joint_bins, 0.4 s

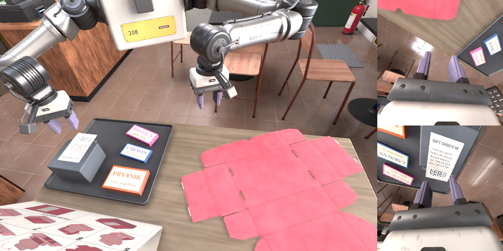R joints 49 61 -45 123 79 -105 52, 422 -317 1037, 0 3 -100, 1 -100 -3, 40. L joints 83 35 -82 110 86 -94 74, 480 117 1059, 0 -3 -100, 1 -100 3, 40. Torso joints 382. Camera 917 -16 1434, -68 10 -72, 23 97 -8

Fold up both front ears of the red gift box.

163 84 76 109 117 139 161 109 118 161 127 123 121 141 90 108 128
